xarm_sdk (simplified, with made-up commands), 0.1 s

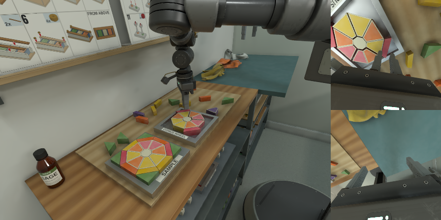R 545 -252 275, 0 0 -100, 0 -100 0, 110. L 484 351 69, 0 -1 -100, 85 -53 1, 22. Base. Camera -9 827 420, 71 -52 -47, -63 -77 -10
right.set_servo_cartesian([545.3, -251.5, 274.6, 180.0, 0.0, 0.0])
right.set_gripper_position(850)
left.set_servo_cartesian([483.8, 351.4, 68.9, 179.6, 0.2, 57.8])
left.set_gripper_position(166)
base.move(0.0, 0.0, 0.0)

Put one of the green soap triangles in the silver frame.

right.set_servo_cartesian([545.6, -252.5, 274.0, 180.0, 0.0, 0.0])
left.set_servo_cartesian([474.0, 309.8, 72.7, 179.6, 0.2, 58.8])
left.set_gripper_position(313)
